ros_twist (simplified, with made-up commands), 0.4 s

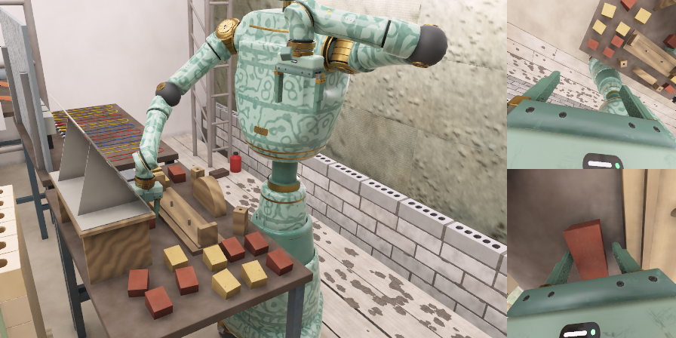R 471 -239 27, 10 -3 -99, -95 28 -11, 73. L 316 263 504, 1 0 -100, 0 -100 0, 110. Base. Camera 1200 895 800, -69 -60 -41, -67 75 2

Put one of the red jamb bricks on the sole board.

right_twist: {linear: {x: 0.005, y: 0.001, z: -0.010}, angular: {x: 0.04, y: 0.10, z: 0.00}}
right_gripper: {position: 0.043}
left_twist: {linear: {x: 0.000, y: 0.000, z: 0.000}, angular: {x: 0.00, y: 0.00, z: 0.00}}
left_gripper: {position: 0.110}
cmd_vel: {linear: {x: 0.000, y: 0.000}, angular: {z: 0.000}}
